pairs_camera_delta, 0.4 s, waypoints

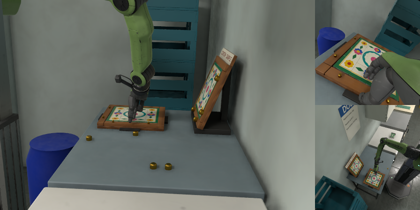R -104 48 1258, -21 95 24, 3 -24 97, 38, tips 15 22 124, 23 72 126, 7 77 126, -10 40 66. Base. Camera 1283, 3 -96 -27

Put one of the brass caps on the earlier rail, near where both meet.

position x=+0 y=-12 z=-3 rotation rx=-1.1 ry=-3.5 rz=+2.8 grip=-2 thumb thumb_x=+0 thumb_y=+0 thumb_z=+0 index index_x=-1 index_y=+0 index_z=+0 middle middle_x=+0 middle_y=-4 middle_z=-1 ring ring_x=+0 ring_y=+0 ring_z=+0
